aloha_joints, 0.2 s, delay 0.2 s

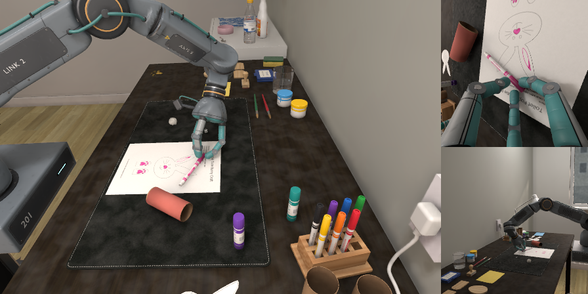R joints -27 61 67 -53 100 -60, 557 153 26, -25 -55 -80, 34 72 -60, 18, tips 0 -17 147, 15 9 146, -14 8 146. Torso joints 419. Camera 616 -456 480, -1 81 -58, 100 -2 -5
[-0.477, 1.066, 1.168, -0.918, 1.747, -1.044, 0.12, 0.000, -0.017, 0.147, 0.015, 0.009, 0.146, -0.014, 0.008, 0.146, 0.419]

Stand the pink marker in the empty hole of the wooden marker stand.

[-0.477, 1.071, 1.170, -0.912, 1.736, -1.037, 0.11, 0.000, -0.014, 0.147, 0.013, 0.007, 0.147, -0.013, 0.007, 0.147, 0.419]
